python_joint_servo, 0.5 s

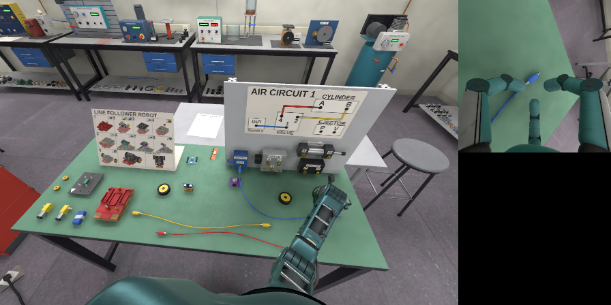R joints 0 29 73 11 -68 102, 653 -47 43, 35 -47 -81, -45 -84 29, 35, tips 0 -26 136, 22 13 137, -22 13 137. Torso joints 716. Base. Head 41 46. Camera 91 53 772, 53 45 -72, 65 -76 0
arm.servo_j([-0.005, 0.510, 1.276, 0.194, -1.189, 1.772])
arm.gripper.move(0.035)
arm.move_thumb(0.000, -0.026, 0.136)
arm.move_index(0.022, 0.013, 0.137)
arm.move_middle(-0.022, 0.013, 0.137)
torso.move(0.716)
base.move(0.000, 0.000, 0.000)
head.move(0.709, 0.800)

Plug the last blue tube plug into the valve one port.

arm.servo_j([0.028, 0.564, 1.059, 0.216, -1.030, 1.725])
arm.gripper.move(0.024)
arm.move_thumb(0.000, -0.021, 0.136)
arm.move_index(0.017, 0.010, 0.137)
arm.move_middle(-0.017, 0.010, 0.137)
